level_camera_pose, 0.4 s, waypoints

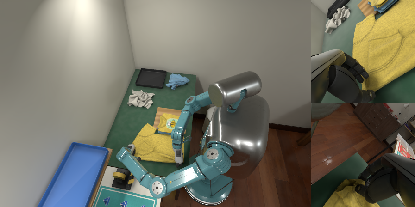R 98 1170 408, 0 100 0, -5 0 -100, 0, tips 16 44 121, 22 56 125, 4 53 124. L -217 1154 454, 0 99 -14, -1 -14 -99, 28, tips 15 -25 124, 21 -68 125, 4 -69 126. Base. Camera 1195, -4 78 62, 100 5 0
R524793352500600500495500400000t500500500i500500500m500500500 L446789364500599486499486401028t500500500i500500500m500500500 B500500500

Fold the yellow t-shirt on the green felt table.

R524793352500600500496500400000t503526486i497478489m501492496 L447780365500599486499486401028i500501500
